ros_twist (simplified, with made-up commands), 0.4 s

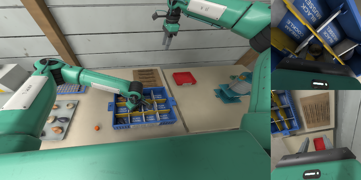R 677 -246 302, 1 0 -100, 100 1 1, 50. L 395 -31 21, 0 1 -100, -61 79 0, 52. Base. Camera 128 -7 577, 61 -6 -79, -9 -100 0

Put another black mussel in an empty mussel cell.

right_twist: {linear: {x: 0.000, y: 0.000, z: 0.000}, angular: {x: 0.00, y: 0.00, z: 0.00}}
right_gripper: {position: 0.050}
left_twist: {linear: {x: 0.000, y: 0.003, z: 0.152}, angular: {x: 0.00, y: 0.00, z: 0.00}}
left_gripper: {position: 0.052}
cmd_vel: {linear: {x: 0.000, y: 0.000}, angular: {z: 0.000}}
